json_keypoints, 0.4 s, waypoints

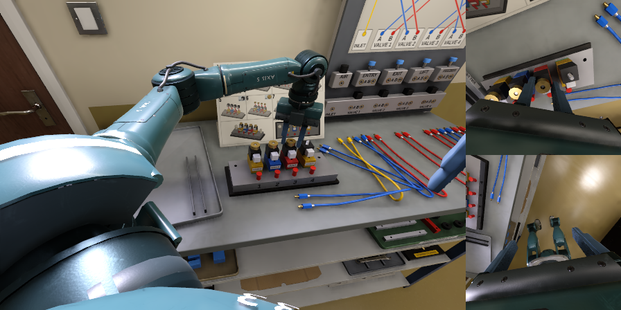R 349 -51 1206, 0 0 -100, 0 -100 0, 110. L 542 279 1019, -1 0 -100, 40 -92 -1, 33. Base. Head 46 40. Camera 89 61 1360, 54 55 -64, 72 -70 0
{"right": {"points": [348.6, -51.2, 1325.9, 348.7, 14.1, 1206.1, 348.6, -115.9, 1205.7]}, "left": {"points": [542.8, 278.1, 1139.3, 552.8, 254.4, 1019.2, 531.5, 302.9, 1019.5]}, "base": [0.0, 0.0, 0.000], "head": [0.799, 0.696]}

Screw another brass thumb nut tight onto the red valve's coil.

{"right": {"points": [348.6, -51.3, 1325.8, 348.7, 14.0, 1205.9, 348.6, -116.0, 1205.6]}, "left": {"points": [542.6, 278.2, 1140.3, 568.0, 272.6, 1020.2, 516.4, 284.7, 1020.4]}, "base": [0.0, 0.1, 0.000], "head": [0.797, 0.696]}
